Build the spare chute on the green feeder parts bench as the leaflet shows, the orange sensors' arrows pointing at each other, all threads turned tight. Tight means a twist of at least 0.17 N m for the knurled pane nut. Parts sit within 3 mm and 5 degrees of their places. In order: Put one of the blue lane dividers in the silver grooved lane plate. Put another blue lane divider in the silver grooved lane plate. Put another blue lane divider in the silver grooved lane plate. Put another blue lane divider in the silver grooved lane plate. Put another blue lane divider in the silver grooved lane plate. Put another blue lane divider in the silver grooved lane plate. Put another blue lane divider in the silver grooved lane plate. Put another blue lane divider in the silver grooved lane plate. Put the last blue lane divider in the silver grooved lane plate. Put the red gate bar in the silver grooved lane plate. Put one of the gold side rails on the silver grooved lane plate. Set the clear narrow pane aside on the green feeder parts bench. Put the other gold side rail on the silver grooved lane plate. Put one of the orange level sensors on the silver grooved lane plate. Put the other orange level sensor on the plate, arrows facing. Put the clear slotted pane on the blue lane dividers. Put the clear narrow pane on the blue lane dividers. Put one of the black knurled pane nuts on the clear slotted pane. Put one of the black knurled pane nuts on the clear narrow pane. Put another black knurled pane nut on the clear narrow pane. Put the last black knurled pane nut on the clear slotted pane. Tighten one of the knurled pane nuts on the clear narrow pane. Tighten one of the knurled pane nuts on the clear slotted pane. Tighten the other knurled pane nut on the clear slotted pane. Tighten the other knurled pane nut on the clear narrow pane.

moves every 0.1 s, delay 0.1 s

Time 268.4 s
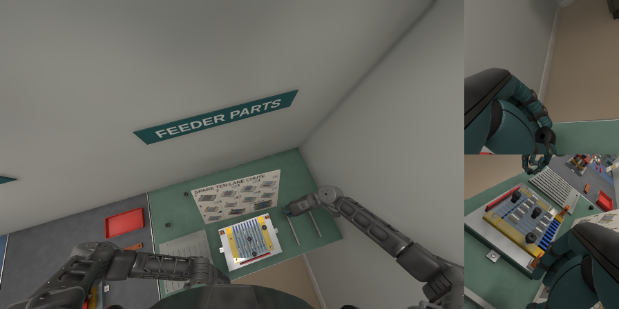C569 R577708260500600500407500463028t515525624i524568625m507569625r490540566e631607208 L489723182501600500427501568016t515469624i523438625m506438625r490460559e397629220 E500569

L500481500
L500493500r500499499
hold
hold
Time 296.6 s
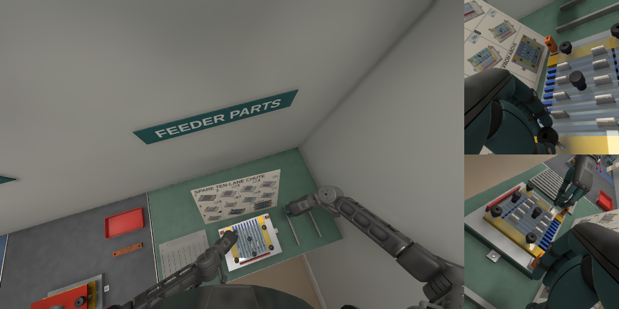C569 R577708260500600500407500463028t515525624i524568625m507569625r490540566e631607208 L501723224499600499432499427016t515468624i524436625m506437625r490457556e411630176 E500569

hold
hold
L500502500501500499500
L499503499
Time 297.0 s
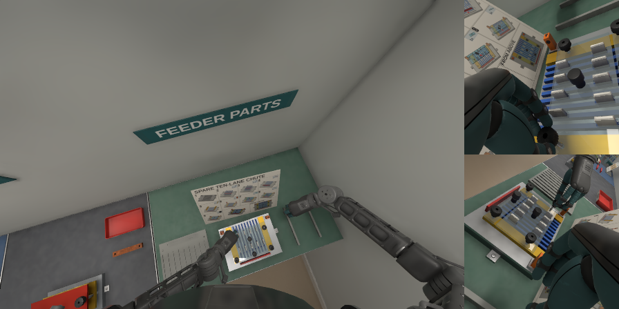C569 R577708260500600500407500463028t515525624i524568625m507569625r490540566e631607208 L501723224499600499432499427016t515468624i524436625m506437625r490457556e411630176 E500569

L499504499
L500503500
L500503501
L500504500
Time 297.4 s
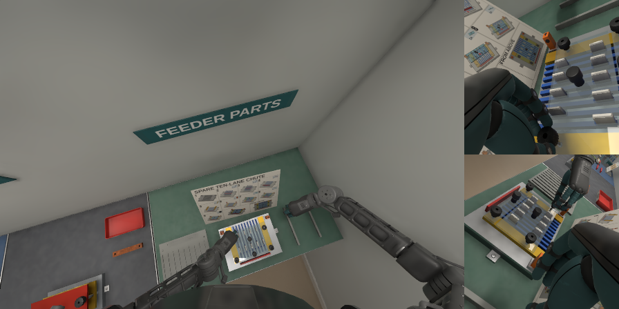C569 R577708260500600500407500463028t515525624i524568625m507569625r490540566e631607208 L501725224500600500432500427016t515468624i524436625m506437625r490457556e412630175 E500569

L500507500
L500508500
L499505501
L499503501
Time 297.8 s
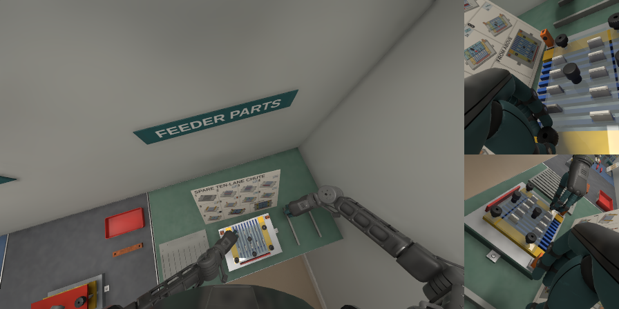C569 R577708259500600500407500463028t515525624i524568625m507569625r490540566e631607208 L501727224500600500432500427016t515468624i524437625m506438624r490457556e413631176 E500569

hold
hold
L500500500
hold
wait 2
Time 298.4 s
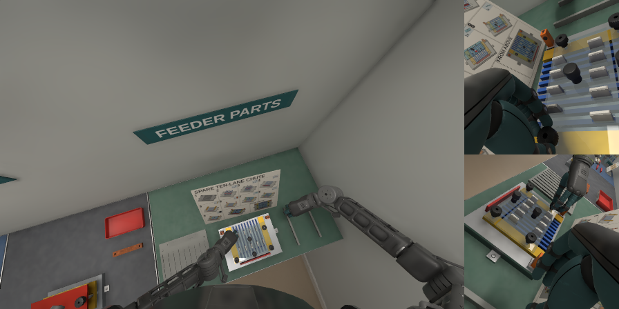C569 R577708260500600500407500463028t515525624i524568625m507569625r490540566e631607208 L501727224500600500432500427017t515469624i524436625m506438625r490457556e413631175 E500569

L500500500
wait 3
Lt502488497m500504499
Lt501494499i499503500m500502500
Lt500501500i500499500m500500499
Lt500502500i500498500m500498500
Lt500504500i500496500m500496500
Lt500506500i500494500m500494500r500501503
Li500496500m500494500r500501505
Lm500496501r500501505
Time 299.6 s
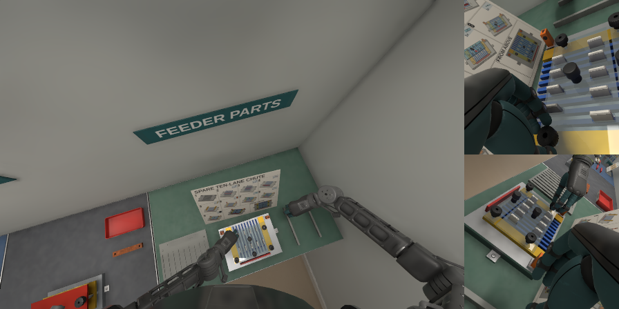C569 R577708260500600500407500463028t515525624i524568625m507569625r490540566e631607208 L501727224500600500432500427028t514474624i524431625m506432624r490458557e413631175 E500569

Lr500501506
Li499500500r500501505
Lr500501504
hold
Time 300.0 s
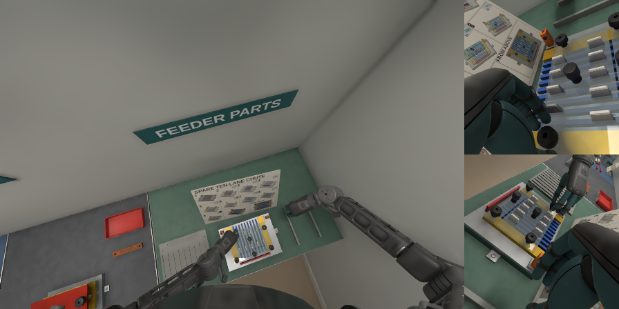C569 R577708260500600500407500463028t515525624i524568625m507569625r490540566e631607208 L501727224500600500432500427032t514476624i524430625m506429625r490459565e413631175 E500569

hold
R493502496500491500500t500496500i500504500m500503500 L500490500t501502500i500498500m500499500
R486505491500482500500 L501480498500498500500
R478507488499474500500t500497500 L504480484500490500500m500499500
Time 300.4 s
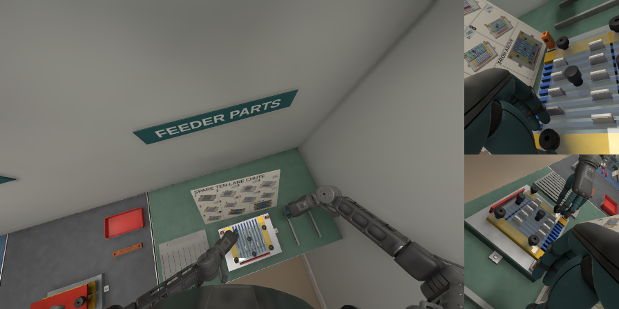C569 R573709257500600501414500448035t515522624i524571625m507571625r490540566e630609209 L501722223500600500434500425034t515478624i523428625m506429625r490460566e411630174 E500569

R476508485499470500500 L510486468500481500500
R476508484500468500500 L515493455500474500500e547473439
R475508484500468500500 L515500454500471500500e545477455
R475507485499467500500 L513508461500475500500e529492482
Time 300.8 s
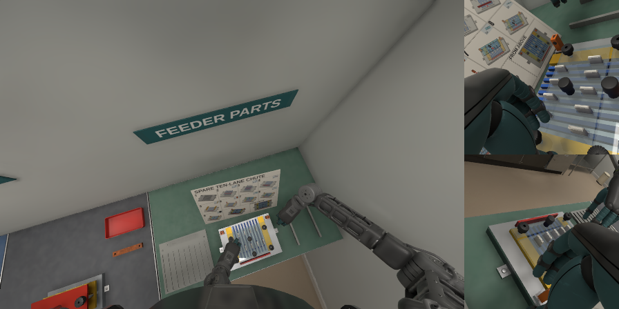C569 R564712252500600500442500419035t515522624i524572625m507572625r490540566e623617215 L506719208500600499461499408035t515478624i523428625m506428625r490460566e427621154 E500569

R474507486499467500500 L510515473501482500500e515506504
R474508486500468500500 L504519487501490500500e508511512
R475508485500468500500 L502519495
R475508485499468500500 L500512499
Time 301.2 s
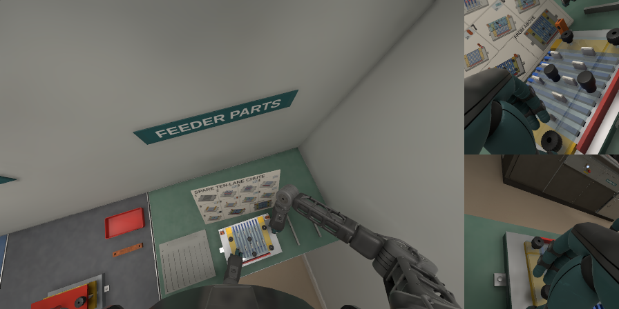C569 R553716245500600500485500401035t515522624i524572625m507572625r490540566e613624222 L508726201500600501477501403035t515478624i523428625m506428625r490460566e431624156 E500569

R475509486499469500500
R478514487500473500500
R483520489500479500500
R491522494500488500500
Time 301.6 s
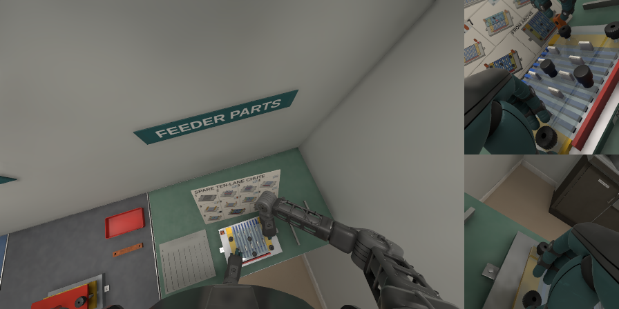C569 R544721240500600500525500403035t515522624i524572625m507572625r490540566e602630227 L508727201500600500477500403035t515478624i523428625m506428625r490460566e432624157 E500569

R497520498500495500500
R500512499
R500505500
hold
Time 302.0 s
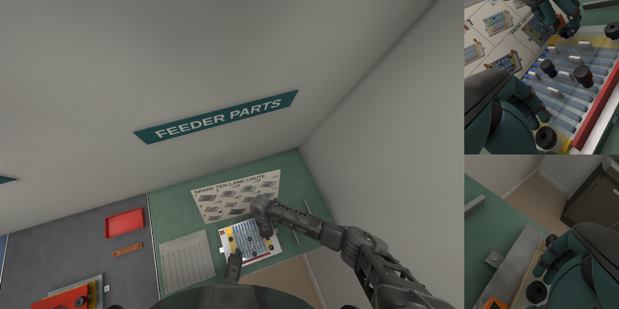C569 R543727240500600500529500404035t515522624i524572625m507572625r490540566e599632228 L508727201500600500477500403035t515478624i523428625m506428625r490460566e432624157 E500569

hold
R501501499t500507500i500494500m500494500 Lt500494500i500505500m500506500
R502502499500500501500t500513500i500488500m500488500 Lt500488500i500511500m500512500
Rt500512500i500488500m500488500 Lt500489500i500511500m500512500
Rt501504499i499498499m499498499 Lt500496500i500504500m500506500
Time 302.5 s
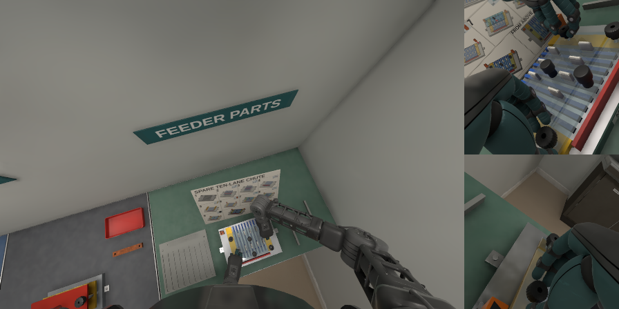C569 R544728239499600500529500404019t515530625i524563626m507563626r490540566e599632227 L508727201500600500477500403020t515471624i524435625m506437626r490460566e432624157 E500569

Rt502509497i499499499m499498498r500500498 Lt500498499m500502499
Rt502516494i499496497m499495496r500500497 Lt501491497i499503499m500504497r500500499
Ri499494498m500494497r500500497 Lt502484495i499506498m499507496r500500497
R500499499500504500500t502516495i499492498m500492497r500500497 L500500500500503501500t502483495i499507498m499508497
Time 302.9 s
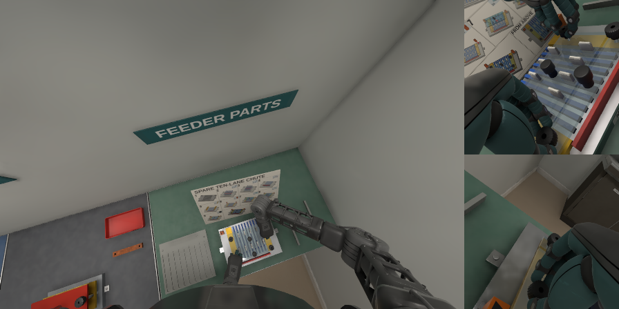C569 R544728240499600500529500404017t515532624i524563625m506563624r490540564e599632227 L508727201500600500477500403017t515470624i524437625m507438625r490460565e432624156 E500569

R500499499500522500500r500500497 L500500500500522501500i499508498m499509497r500500497
R501500499500542500500t501513496i499494498m500494498r500500497 L500500500500542500500t501484495r500500497
R501500500500550500500t501515495i499494498m500494498r500501497 L499499501500549500500e454512533
R500499500500549500500t502516495m500493497r500501497 L501499501500548500500t499484495r500500497
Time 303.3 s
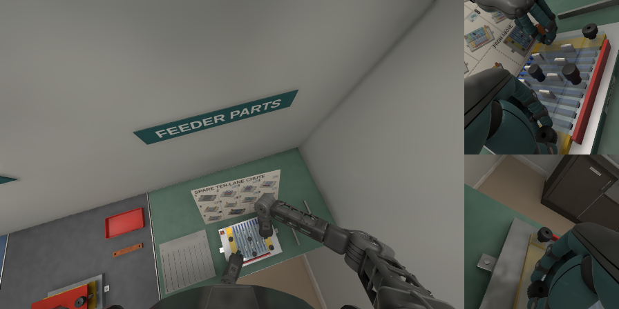C569 R544728239499600500490500400016t514531624i524562625m506563625r490540560e604631220 L508727201499600500442500419016t517469624i524437625m506439625r490460561e420627163 E500569

R500499500500546500500 L501499501500546500500
R500499500500544500500t502513496i499495499m499494498r500501498 L500499501499545500500r500499497
R501499500500543500500t502516495i499494498m499493497 L499500501499544500500e476514581
R500500500500543500500r500501499 L499500501499544500500e489508575
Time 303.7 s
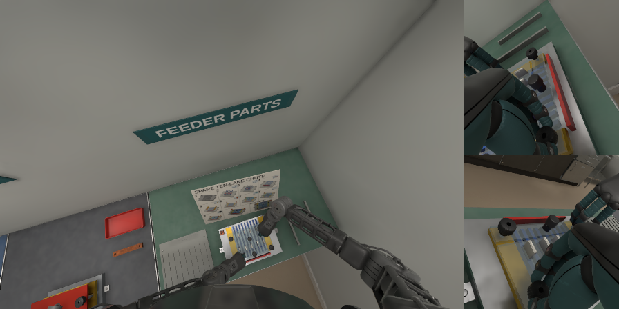C569 R544728239500600500431500427016t514531624i524562625m506563625r490542557e612627208 L508727201499600501404500471015t517469624i524437625m506440625r490459558e406634193 E500569

R500500499500544500500i499493498m500492497r500501499 L499500501499544500500t498484495i499508497m500507497r500499499e499505571
R500499499501545500500 L499500501499545501500e509503569
R500500499501547500500 L500500501499547501500e519502568
R499500500501549500500e497491454 L500500501499549501500
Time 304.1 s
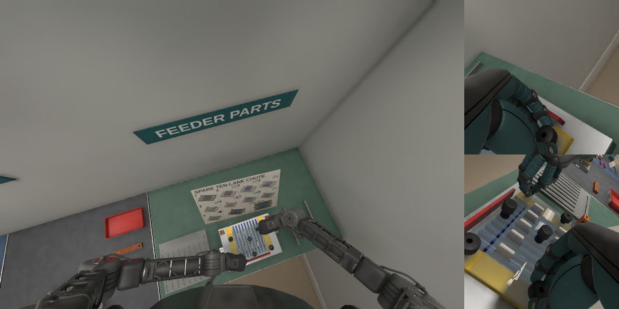C569 R544728239500600500401500483016t514532624i524562625m506563625r490543556e615623193 L508727201500600501406500533015t516468624i524437625m506439626r490458556e409635220 E500569

R498500500500551500500 L500499501499552501500t498485495r500499499e541494570
R497499500501553500500e460499431 L499500501499555501500
R498499500501554500500e438500424 L499500501499555502500
R499500499501549499500e429498434 L499499502499550502500
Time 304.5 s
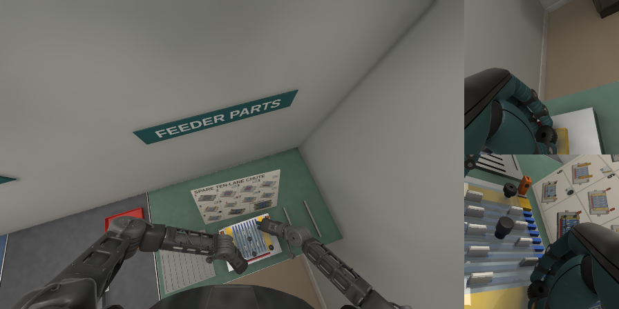C569 R544728239499600500416499554016t514531624i524562625m506562625r490543556e601622167 L508727201501600501454500589015t516468624i524437625m506439626r490457556e428633244 E500569

R500500499500530499500 L499499502499531501500
R499500500500511499500 L499500502500512501500
R499500500 Lm500509496
hold
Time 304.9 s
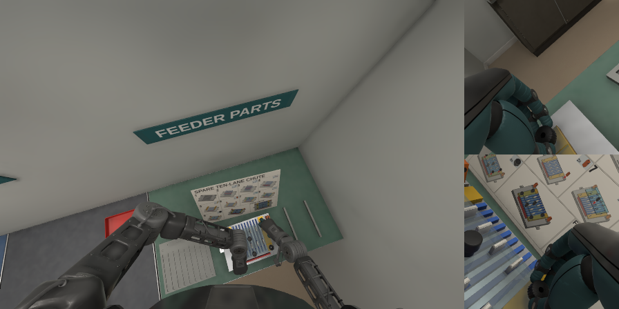C569 R544728239499600500441500581016t514532624i524562625m506563625r490543556e588621158 L508727201500600500489500599015t515468624i524437625m506438626r490457556e436632247 E500569

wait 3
R499499500
hold
hold
R499499501501498500500t502511497i499495499m500494498 L499499500500498501500t500490497i499506498m500507497
R499498502501492500500t501503499i500499499m500498499 L500499499500492500500t500497499i500502499m500502499
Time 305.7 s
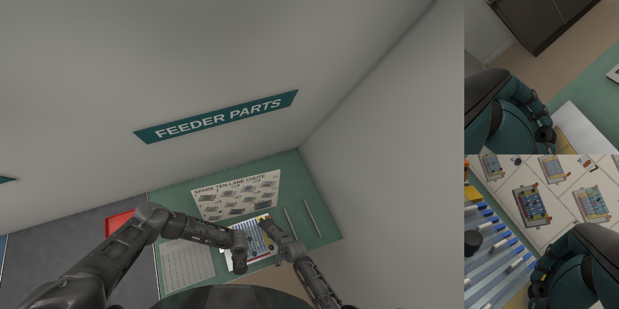C569 R544727239499600500441500580016t514532624i524562625m506563625r490543556e589621158 L508727201500600500489500599015t515468624i524437625m506438626r490457556e436632247 E500569

R499498502501474501500t500499500i500501500m500501500e546501533 L500499499500474500500t500501500i500499500m500499500
R498498502500456501500t500497500i500504500m500504500e566501560 L499499499501456500500t500503500i500496500m500496500e455505477
R500499502500447500500t500496499i500506500m500506500r500500501 L499500500500447500500t501504500i500494500m500493500r500500501
R502500501500446500500t499496499i500506500m500505500r500498505e547499577 L499500499500446499500t501506500i500493501m500493500r500502505
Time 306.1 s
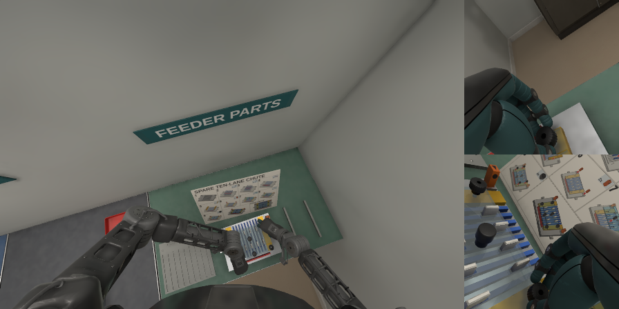C569 R543727239499600501412499548024t515527625i524565625m506566625r490543556e611622179 L508727200500600501448499585022t514472624i524435625m506435626r490457556e421634239 E500569

R504500501500448500500r500497506 L500500500500448499500t501504500i500497501r500503506
R501500500499450500500t500498500r500498506 L499500498500451499500i499499500m501499499r500502507
R500500500499453500500r500500505 L498501499501453500500r500501505e477500422
R500500501499455500500t501500501r500500504 L498500500501455500500r500500504e488497427
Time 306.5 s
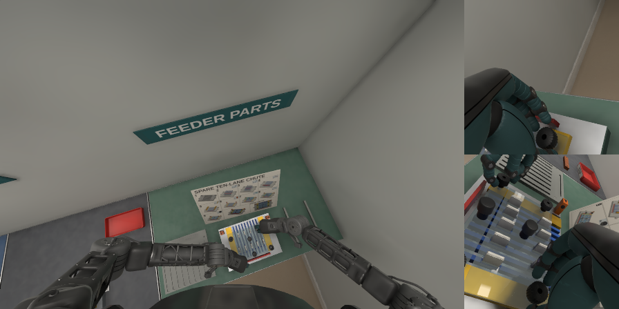C569 R544727239500600501405500469031t514523624i524569625m506569625r490540563e616623201 L508727200500600500402500521031t515476624i524430625m506430625r490460564e406635211 E500569

R500500501499456500500 L500500500501456500500e498494430
R500500501500456500500 L500500499501456500500e507492430
R499500501500456500500 L500500498501456500500e517489430
R499500500499455500500 L501500499501454500500e530484425
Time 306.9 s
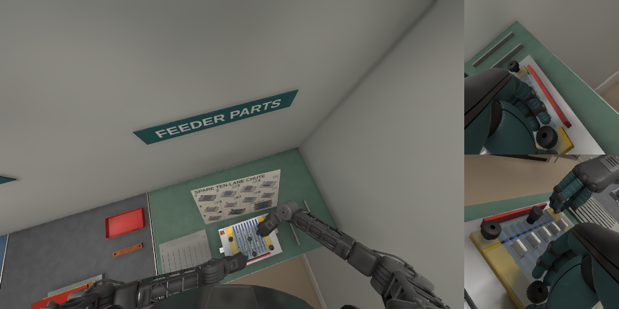C569 R544727239499600501436500423031t515524625i524569625m506570625r490540566e611628214 L508727201500600499406500466031t515476624i523430625m507430625r490460566e408632184 E500569

R499500501499453500500 L501501499501451500500e543480424
R500500500500450500500 L500501498501449500500e551480437
R499500500500448500500 L499501498501447501500
R499500501500458499500 L500499500501457500500
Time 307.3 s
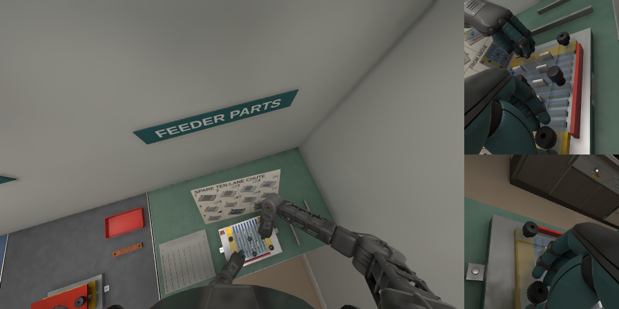C569 R544727239499600500500500400031t515524625i524569625m506570625r490540566e602630226 L508727200500600499449500414031t515476624i523430625m507430625r490460566e427625159 E500569

R499500500500478499500 L501499500501477500500
L500500501501492501500
R500500500
hold
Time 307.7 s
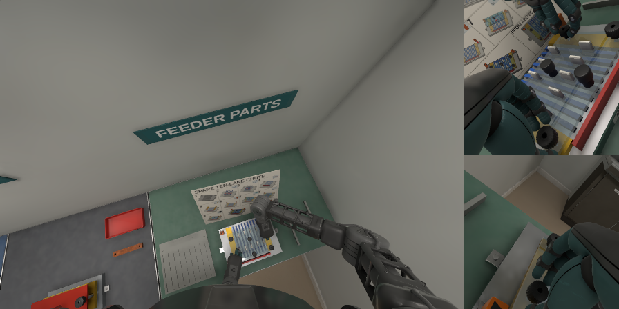C569 R544727239500600500529500404031t515524625i524569625m506570625r490540566e599631229 L508727201500600500478500402031t515476624i523430625m507430625r490460566e432624156 E500569

hold
Rt500506500i499495500m500495500 Lt500495500i500505500m500505500
Rt500505500i500496501m500497501 Lt500488500i500511500m500511500
Rt500507499i499498500m500498500 Lt500496500i500504500m500503500
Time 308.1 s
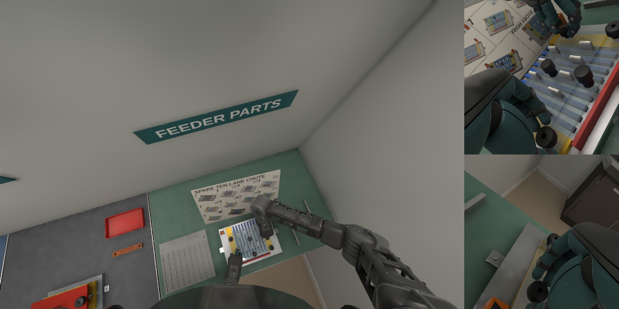C569 R544727240500600500529500404024t515528625i524566625m506566625r490540566e599631229 L508727201500600500478500403021t515471624i524435625m507435625r490460566e433624156 E500569

Rt500504500i500496500m500496500 Lt500495498i500501499m500501499r500500499
Rt500504500i500494500m500494500 Lt501489496i499503498m499502498r500500497
Rt500498500i500495500m500495500 Lt502484495i499507498m499506498
Rt500504499i500499499m500499499 Lt501486496r500500497
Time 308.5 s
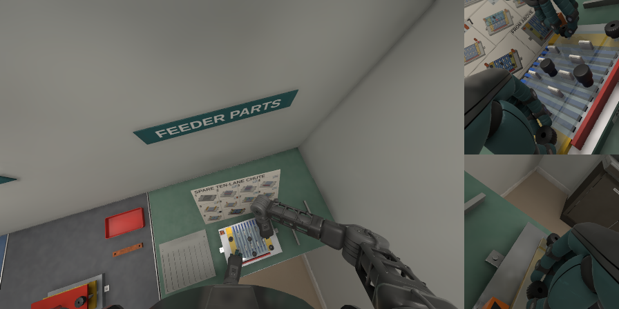C569 R544727239500600500529500404019t515529625i524563626m506563626r490540566e600631229 L508727200500600500478500403017t515469623i523436625m506437624r490460563e433624156 E500569

Rt501511497i499497498m500497498r500500498 Li499508498m500506498r500500497
Rt501518495i499494498m500494497r500500497 Lt502486496
Rt501518494i499492498m500493497r500500497 Lr500500497
R500500500500503500500m499492497r500500497 L500499501500504500500t502485496
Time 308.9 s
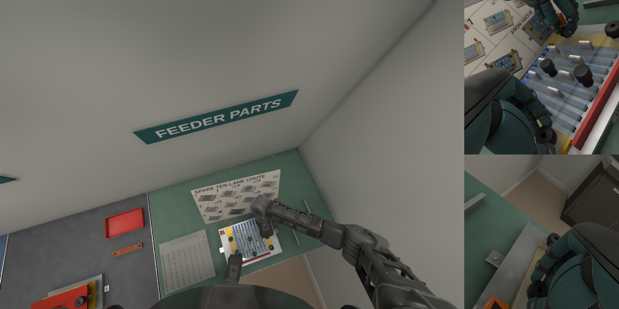C569 R544728240500600500529500404016t515532624i524563625m507563625r490540563e599631229 L508727200500600500478500403017t515469624i524437625m506438624r490460560e433624156 E500569

R500500499500522500500r500500497 L500500500500522500500r500499497
R500500499500541500500i498491497 L500500500500541500500e463507518
R501500499500549500500t502516495m500493497r500501497 L500500501500549500500
R500499500500549500500 L501499501500548500500r500499499e453518551
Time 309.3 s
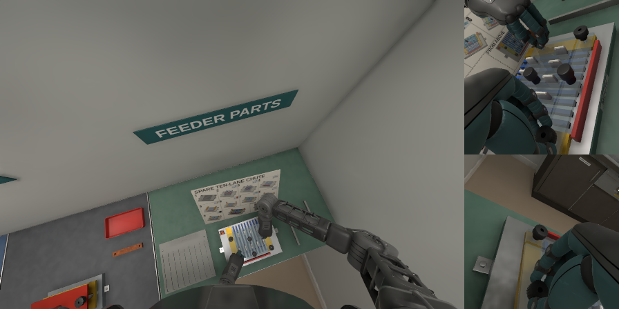C569 R544728239500600500482500402016t515532624i524562625m506562625r490540559e605630222 L508728200499600500436500423016t516468624i524437625m506438624r490459557e420626163 E500569

R500499500500546500500 L501499501500546500500
R500499500500544501500i499493498r500501498 L500499500499545500500
R500499500501543501500 L500500500499544500500t500485495r500499499e477513578
R500499500501544500500 L500500500499544500500e489509573
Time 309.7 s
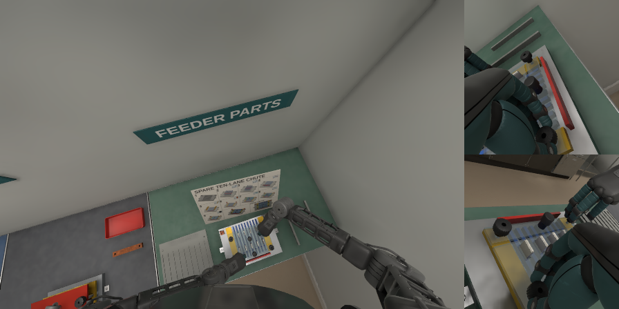C569 R544727239500600500421500438016t515531624i524562625m506562625r490542557e613626210 L508727201500600502401500485016t516468624i524437625m506438624r490457556e406634192 E500569

R500499499500544500500r500501499 L500500500499544500500e499506571
R500499500500545501500 L500500500499545501500e509504569
R500499500501546500500 L501499499499547501500e519501568
R500499500501548500500e498492455 L501499499498549501500t499486495e530498571
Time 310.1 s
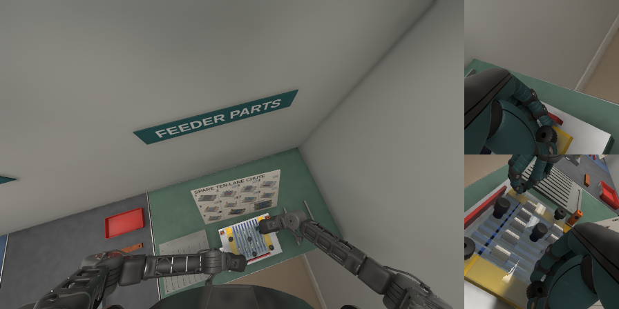C569 R544727239500600500400500491016t515531624i524562625m506562625r490543556e617622196 L508727201500600502409499541016t516468624i524437625m506438624r490457556e409635220 E500569

R498499500501551500500 L501500499498553501500
R497499500501554501500e463500428 L500500499499555501500e551494559
R498499500501553501500e443501424 L500499499499554501500
R498499500500549500500e431500432 L500499499499549502500
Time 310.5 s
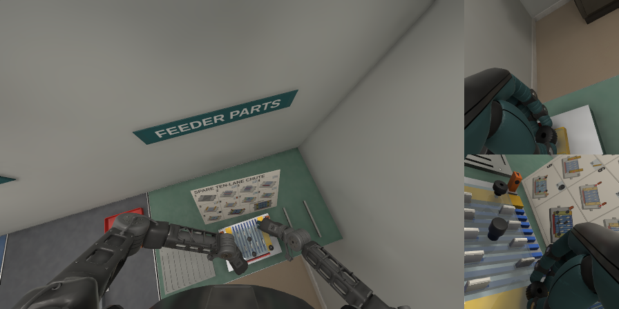C569 R544727239499600501421499562016t514531624i524561625m506562625r490543556e604621169 L508727200501600501462499592016t516469624i524437625m506438624r490457556e427633243 E500569

R499499500500531500500 L500499499499531502500
Rt503518495 L500499499499512501500
hold
hold
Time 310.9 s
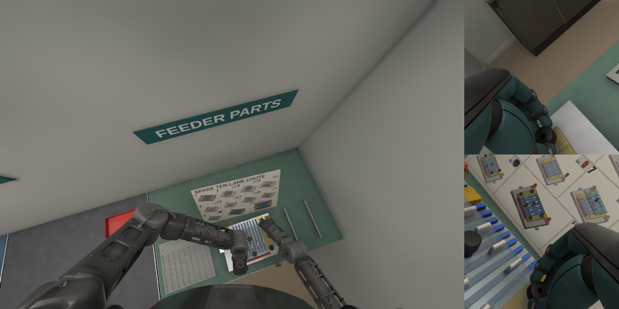C569 R544727239499600501441499581016t515532624i524562625m506562625r490543556e592621159 L508727200500600500489500599016t515469624i524437625m506438624r490457556e436632247 E500569

hold
hold
R499499501500497500500t502509498i499496499m500497499 L500499499500497500500t499493498i499503499m500503499
R499499501501492500500t500501500i500501500m500500501 L500499499500492500500t500499500i500501500m500501500
R498499501501475500500t500498500i500502500m500502500e542500533 L500500499501475500500t500502500i500498500m500498500
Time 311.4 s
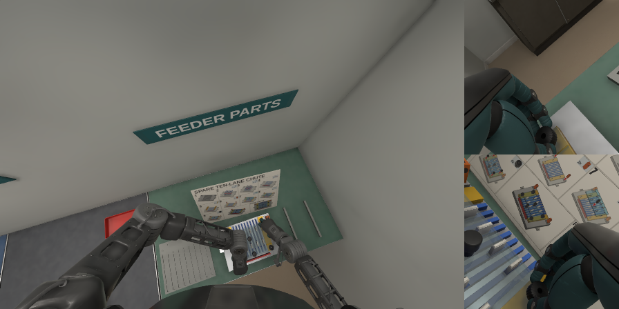C569 R544727239499600501437498577018t515530625i524562625m506562625r490543556e595621161 L508727200500600500484500599018t515470624i523437625m506438624r490457556e435632246 E500569

R498500501500458500500t500497500i500504500m500505500e559500559 L499500500501458500500t500503500i500495500m500495500
R500501501500448499500t500494499i500507500m500508499r500499502e562498579 L498500501500449499500t501503500
R503501500500446499500m500505500r500499505e547497580 L498500500500446499500e448506449
R505501499499448500500r500499505 L499500500500448499500t500502500m500498500r500501504
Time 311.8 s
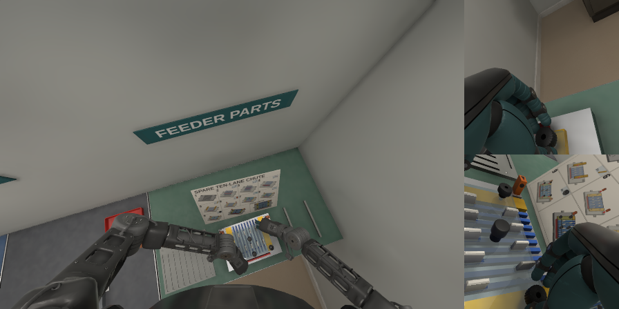C569 R544727240500600502401499513032t515523624i524569625m506570625r490542559e616621188 L509727200500600500420500560027t515474624i523432625m506433624r490457556e416634234 E500569

R503500498498450500500r500499506 L499500499500450499500i500499501m500498501r500501505
R501500499499452500500t500501500r500499505 L499501501501453500500t500502500i500498500m500498501r500501505e476500423
R500500500499454500500r500499504 L498501500501455500500i500499500r500501505e487496427
R500500500499456500500 L499500501502456500500t500501500i500499500r500501505e497493430
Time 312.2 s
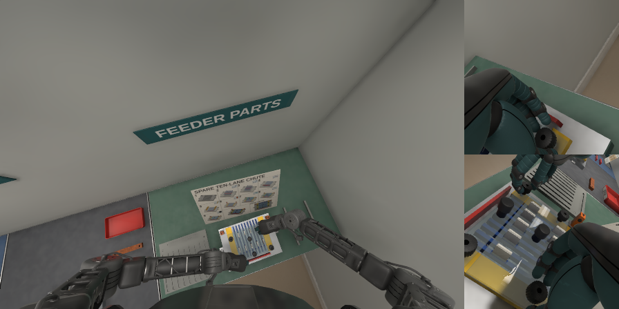C569 R544727239499600501411500455032t515523624i524570625m506569625r490541565e617623207 L509727200500600499400500506030t515476624i523431625m506431625r490459562e406635204 E500569

R500500501499456500500 L498500500501456500500r500501504e506491430
R501501499499456500500 L499500499501456499500m500499500e515489431
R500500500500455500500 L500501500501454499500e529484425
R500500500500453499500 L500500500501452500500e543479424
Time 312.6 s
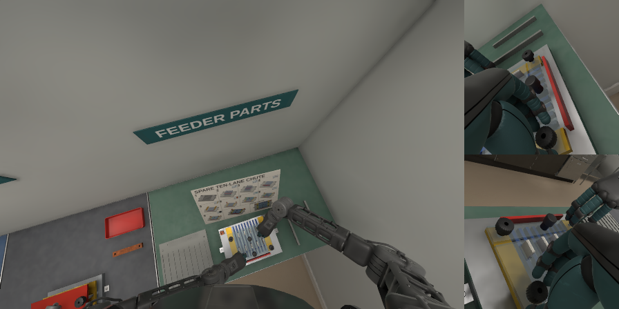C569 R544727239498600501455500411031t515524624i524570625m506569625r490540566e610627219 L508727201501600500416500446031t515476624i523430625m506430625r490460566e411631176 E500569

R500500500500450499500 L499501498501449501500e551479435
R499500500499448499500 L498501499501447501500
R499500500499456499500 L500500501501455500500
R499500501500476500500 L501499501501475500500
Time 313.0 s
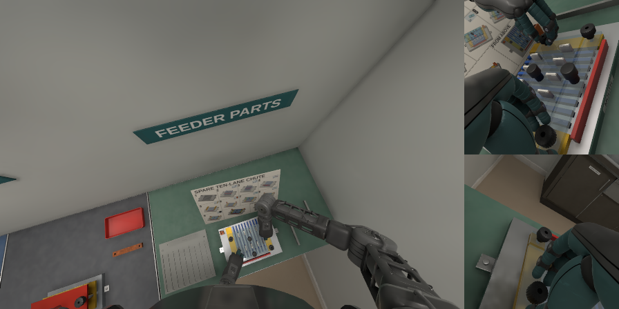C569 R544727239499600500523500403031t515524624i524570625m506569625r490540566e601630231 L508727200501600499471500404031t515476624i523430625m506430625r490460566e431624156 E500569

R500500501
L500500499501499501500
hold
hold
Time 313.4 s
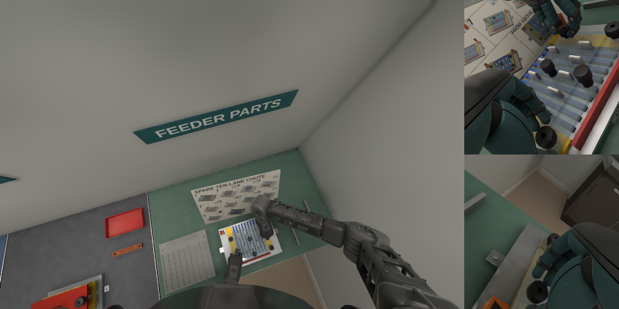C569 R544727239499600500529500404031t515524624i524570625m506569625r490540566e600630231 L508727200500600501478501403031t515476624i523430625m506430625r490460566e433623155 E500569

Rt500511500i499490500m500490500 L500500501t500490500i500511500m500511500
Rt500504500i499498500m500499500 Lt500497500i500502500m500502500
Rt500502500i500497500m500497500 Lt500498500i500503500m500503500
Rt500499500i500499500m500495500 Li500502500m500501500
